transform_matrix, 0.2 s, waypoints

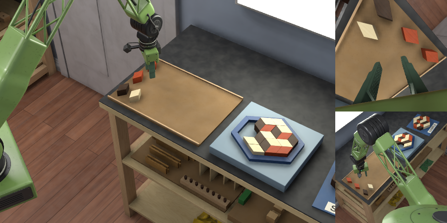R 756 233 88, 0 0 -100, 17 99 0, 45. Base. Camera 121 -1265 1485, 30 64 -70, 89 -46 -4
matrix: -0.985 0.172 0.000 0.756 0.172 0.985 0.001 0.233 0.000 0.001 -1.000 0.088; gripper: 0.045
base: 0.000 0.000 0.000

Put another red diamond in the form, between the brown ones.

matrix: -0.985 0.172 0.001 0.755 0.172 0.985 0.001 0.233 -0.001 0.001 -1.000 0.089
base: -0.003 0.008 0.032
